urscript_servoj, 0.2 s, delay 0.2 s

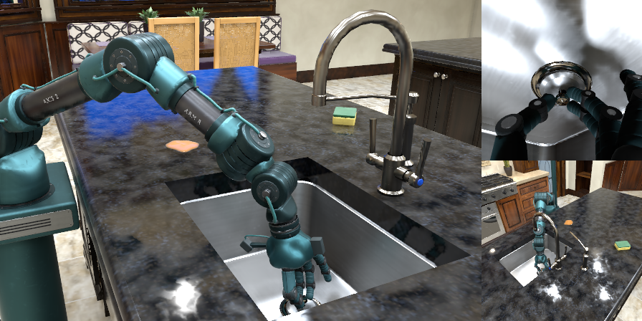R joints 49 61 72 0 32 -89, 528 -579 723, 18 -19 -97, 76 65 1, 14, tips 0 -18 145, 35 78 145, 12 14 147, -12 15 147, -35 77 145. Camera 88 -1238 1328, 39 85 -37, 91 -42 0
servoj([0.8532, 1.0566, 1.2580, -0.0086, 0.5641, -1.5601])
rq_move(226)
set_thumb([0.000, -0.018, 0.145])
set_index([0.035, 0.078, 0.145])
set_middle([0.012, 0.014, 0.147])
set_ring([-0.012, 0.015, 0.147])
set_little([-0.035, 0.077, 0.145])

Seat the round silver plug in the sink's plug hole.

servoj([0.8425, 0.9296, 1.3586, -0.0113, 0.5775, -1.5107])
rq_move(175)
set_thumb([0.000, -0.032, 0.145])
set_index([0.035, 0.097, 0.134])
set_middle([0.012, 0.029, 0.147])
set_ring([-0.012, 0.029, 0.147])
set_little([-0.035, 0.097, 0.134])
